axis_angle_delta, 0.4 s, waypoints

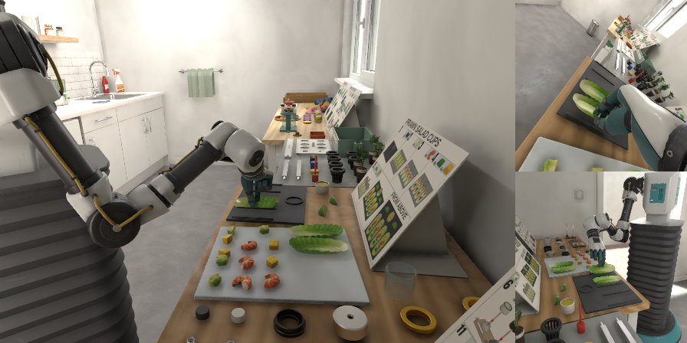R 501 -153 59, 7 8 -99, 69 71 10, 0, tips 15 41 124, 24 53 126, 6 54 125, -10 42 56, -22 42 51. Base. Camera 60 -876 434, 51 80 -32, 84 -54 -2

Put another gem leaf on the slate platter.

position: 0.0 0.3 -2.7; rotation: -0.10 -0.99 0.13 0.1; gripper: 0.0; thumb: 0.1 1.1 -0.4; index: -0.2 -0.6 -0.2; middle: 0.0 -0.5 -0.2; ring: 0.0 0.0 0.0; little: 0.1 0.0 0.1
base: 0.0 0.0 0.1
